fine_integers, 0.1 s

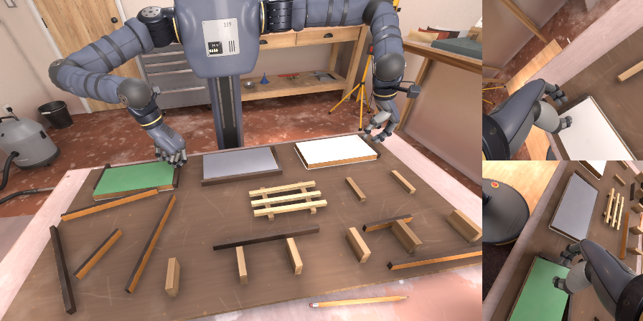R 454 -220 73, -8 -40 -91, 18 90 -40, 31, tips 16 24 124, 24 70 125, 6 69 125, -10 40 66, -21 39 59. L 455 445 58, 0 -43 -90, 1 -90 43, 31, tips 15 -24 124, 23 -70 126, 6 -69 125, -10 -40 66, -21 -39 60. Base. Camera 1009 -45 482, -78 7 -63, 14 99 -6
45352,-22040,7260,-3038,-30208,6386,3097,1561,2362,12435,2372,6981,12507,578,6939,12506,-1015,3998,6573,-2138,3869,5944,45546,44523,5763,27003,73,-22,3070,1461,-2381,12430,2339,-6955,12551,600,-6947,12541,-989,-4012,6606,-2132,-3923,5953,0,0,0

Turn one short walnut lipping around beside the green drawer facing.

45041,-23315,7247,-5363,-29702,5862,3094,1547,2374,12434,2369,6984,12505,555,6947,12498,-1020,3988,6570,-2110,3874,5952,45529,44506,5851,27006,63,-43,3106,1499,-2378,12493,2326,-6947,12555,598,-6960,12545,-993,-4010,6610,-2104,-3927,5963,-10,-3,-2
